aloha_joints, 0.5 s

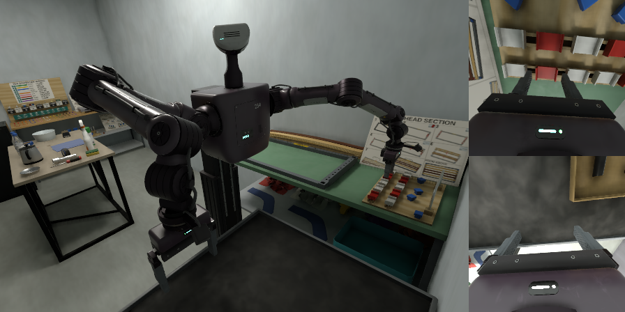R joints -3 123 -7 107 -70 29 111, 387 -476 1042, 0 0 -100, 0 -100 0, 110. L joints 99 18 127 62 57 25 6, 490 561 854, 0 0 -100, 2 -100 0, 61. Torso joints 733. Base. Camera 732 -625 1441, -69 60 -40, 68 72 -9
[1.723, 0.319, 2.223, 1.076, 0.994, 0.444, 0.112, 0.55, -0.046, 2.151, -0.125, 1.868, -1.215, 0.501, 1.936, 1.00, 0.733, 0.000, 0.000, 0.000]

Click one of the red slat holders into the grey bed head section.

[1.683, 0.340, 2.248, 1.041, 0.981, 0.430, 0.116, 0.19, -0.045, 2.151, -0.126, 1.868, -1.215, 0.501, 1.936, 1.00, 0.733, 0.000, 0.000, -0.001]
